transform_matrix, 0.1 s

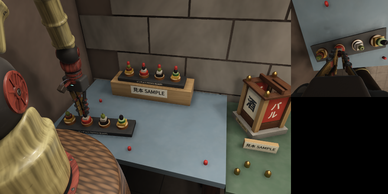R 503 273 98, 0 1 -100, 1 -100 -1, 12. Base. Camera -76 -282 685, 75 32 -58, 36 -93 -5
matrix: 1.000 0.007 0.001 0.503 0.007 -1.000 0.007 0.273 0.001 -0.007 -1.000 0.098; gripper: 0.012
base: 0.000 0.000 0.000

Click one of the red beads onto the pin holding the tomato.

matrix: 1.000 0.008 0.002 0.504 0.008 -1.000 0.008 0.273 0.002 -0.008 -1.000 0.098; gripper: 0.033
